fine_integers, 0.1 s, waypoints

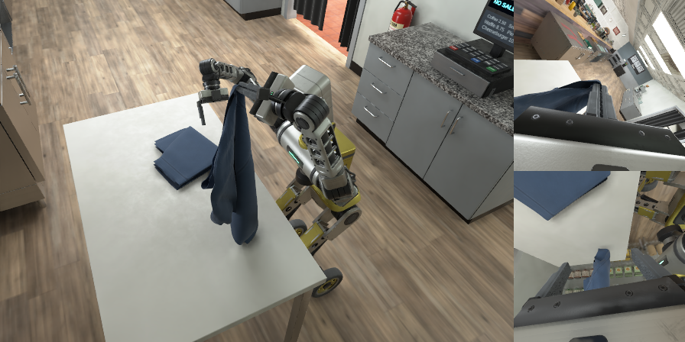R 318 -263 1046, 12 63 -77, -99 5 -11, 110. L 396 125 1442, 33 -93 -16, -70 -35 62, 2. Base. Camera 733 818 1937, -34 -61 -72, -89 46 3
31831,-26341,104611,-17739,17944,5220,11000,39561,12512,144196,17485,-5000,9001,184,0,0,0

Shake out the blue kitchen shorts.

31818,-26369,104684,-17739,17941,5217,11000,38313,11886,145637,16585,-5609,8615,0,-42,-7,4
